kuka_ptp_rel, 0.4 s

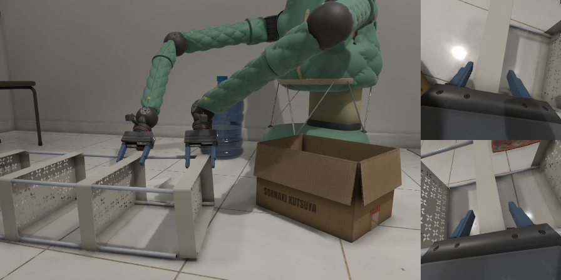R joints 83 17 -128 71 1 -4 -82, 953 42 187, 50 58 -64, 76 -65 0, 76. L joints 76 33 -114 98 45 -87 -48, 762 203 186, 32 49 -81, 79 -61 -6, 76. Torso joints 185. Camera 1219 1093 461, -48 -86 -19, -87 49 -1

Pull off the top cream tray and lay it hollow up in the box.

R: PTP_REL {A1 -0.01, A2 -0.04, A3 -0.06, A4 -0.13, A5 -0.02, A6 0.13, A7 0.04}
R: GRIP(35.8)
L: PTP_REL {A1 -0.10, A2 -0.11, A3 0.05, A4 -0.19, A5 0.03, A6 0.03, A7 0.00}
L: GRIP(35.6)
